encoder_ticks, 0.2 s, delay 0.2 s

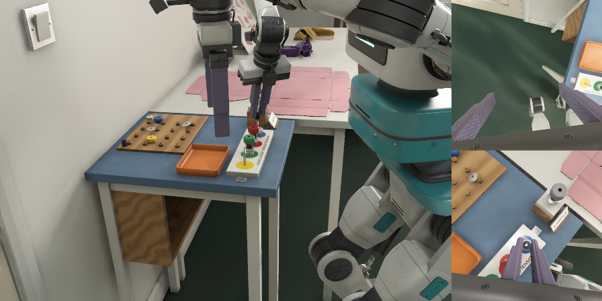R joints 113 44 -118 134 -91 90 -16, 334 -249 87, 7 -34 -94, -98 -21 0, 15. L joints 118 33 -98 87 -67 98 -126, 481 166 258, 0 0 -100, 0 -100 0, 128. Torso joints 280. Base. Camera 544 917 561, -9 -89 -45, -99 12 -4
3335,2545,706,3569,1009,3070,1866,15,3386,2424,928,3038,1282,3164,612,128,280,0,0,2048

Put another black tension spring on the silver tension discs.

3329,2541,705,3568,1003,3067,1869,12,3386,2425,928,3038,1282,3163,612,128,280,0,0,2048
